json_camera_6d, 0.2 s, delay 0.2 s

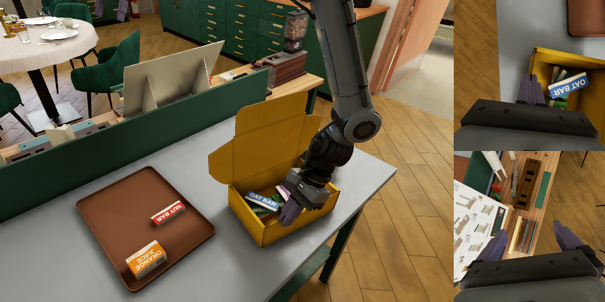R -437 -507 1041, -26 94 21, -91 -31 29, 94. L 143 167 678, -38 83 40, -49 -55 68, 2. Base. Camera 628, 0 -78 -63
{"right": {"position": [-0.437, -0.507, 1.041], "rotation": [-0.335, 0.111, -0.936, -0.906, -0.311, 0.287], "gripper": 0.094}, "left": {"position": [0.143, 0.167, 0.678], "rotation": [-0.786, -0.055, -0.616, -0.491, -0.549, 0.676], "gripper": 0.002}, "base": [0.000, 0.000, 0.000]}

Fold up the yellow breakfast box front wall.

{"right": {"position": [-0.437, -0.507, 1.041], "rotation": [-0.335, 0.111, -0.936, -0.906, -0.311, 0.287], "gripper": 0.094}, "left": {"position": [0.153, 0.166, 0.679], "rotation": [-0.736, -0.006, -0.677, -0.578, -0.515, 0.633], "gripper": 0.005}, "base": [0.000, 0.000, 0.000]}
